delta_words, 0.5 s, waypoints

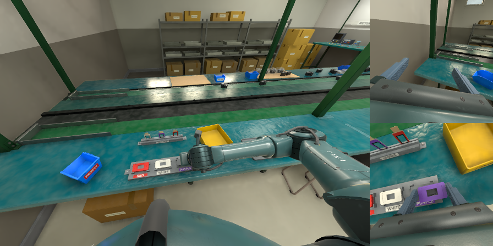R 29 478 324, -9 83 55, 99 0 16, 70. L -673 293 -68, -51 9 86, 85 19 49, 110. Base. Head -10 40. Camera 533, 0 64 77, 100 0 0

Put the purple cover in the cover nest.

R left 12 down 5 away 2 tipaway 0 close 5 L right 0 B500500500
